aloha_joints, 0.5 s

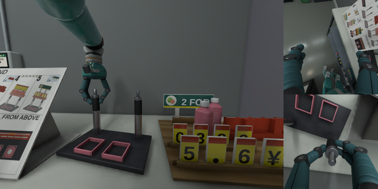R joints 120 -11 113 70 84 93 92, 578 -212 159, 0 0 -100, 60 80 1, 18, tips 0 -18 145, 12 18 146, -12 17 146. L joints 110 103 -53 122 -74 95 -19, 390 323 376, 50 1 -86, 30 -94 17, 126, tips 0 75 145, 12 -74 147, -12 -74 147. Torso joints 470. Base. Head -46 6. Camera 172 -66 224, 69 -71 -11, -72 -70 0
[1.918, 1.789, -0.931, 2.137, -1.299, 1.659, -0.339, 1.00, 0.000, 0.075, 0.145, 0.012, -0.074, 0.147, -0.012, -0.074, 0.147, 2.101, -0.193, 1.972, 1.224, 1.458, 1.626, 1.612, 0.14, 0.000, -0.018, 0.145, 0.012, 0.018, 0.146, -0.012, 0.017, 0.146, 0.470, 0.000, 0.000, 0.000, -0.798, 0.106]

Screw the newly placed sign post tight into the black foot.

[1.915, 1.790, -0.932, 2.138, -1.300, 1.657, -0.340, 1.00, 0.000, 0.075, 0.145, 0.012, -0.074, 0.147, -0.012, -0.074, 0.147, 2.088, -0.199, 1.952, 1.223, 1.472, 1.643, 2.500, 0.03, 0.000, -0.001, 0.138, 0.012, 0.006, 0.142, -0.012, 0.004, 0.142, 0.471, 0.000, 0.000, 0.000, -0.796, 0.106]
